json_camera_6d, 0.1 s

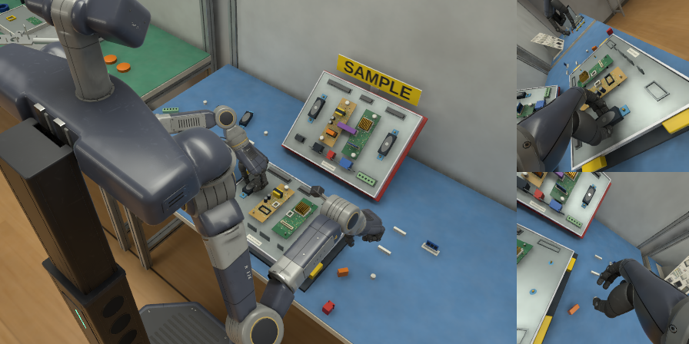R 257 174 1247, -1 68 73, 80 -44 41, 25, tips 15 27 124, 24 67 125, 6 67 125, -10 40 66, -21 39 59. L -19 38 1513, 3 68 74, -76 -47 46, 24, tips 16 -27 124, 24 -66 125, 7 -66 125, -10 -43 56, -22 -41 51. Base. Camera 1978, 1 -68 -73
{"right": {"position": [0.257, 0.174, 1.247], "rotation": [-0.602, -0.586, 0.542, 0.799, -0.436, 0.414], "gripper": 0.025, "thumb": [0.015, 0.027, 0.124], "index": [0.024, 0.067, 0.125], "middle": [0.006, 0.067, 0.125], "ring": [-0.010, 0.040, 0.066], "little": [-0.021, 0.039, 0.059]}, "left": {"position": [-0.019, 0.038, 1.513], "rotation": [-0.652, 0.570, -0.500, -0.758, -0.466, 0.456], "gripper": 0.024, "thumb": [0.016, -0.027, 0.124], "index": [0.024, -0.066, 0.125], "middle": [0.007, -0.066, 0.125], "ring": [-0.010, -0.043, 0.056], "little": [-0.022, -0.041, 0.051]}, "base": [0.000, 0.000, 0.000]}

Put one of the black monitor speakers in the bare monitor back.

{"right": {"position": [0.257, 0.174, 1.247], "rotation": [-0.602, -0.586, 0.543, 0.799, -0.436, 0.414], "gripper": 0.025, "thumb": [0.016, 0.027, 0.125], "index": [0.024, 0.067, 0.125], "middle": [0.006, 0.067, 0.125], "ring": [-0.010, 0.040, 0.066], "little": [-0.022, 0.039, 0.059]}, "left": {"position": [-0.019, 0.039, 1.514], "rotation": [-0.652, 0.570, -0.500, -0.758, -0.467, 0.455], "gripper": 0.028, "thumb": [0.016, -0.025, 0.124], "index": [0.024, -0.069, 0.125], "middle": [0.007, -0.069, 0.125], "ring": [-0.010, -0.043, 0.056], "little": [-0.021, -0.041, 0.051]}, "base": [0.000, 0.000, 0.000]}
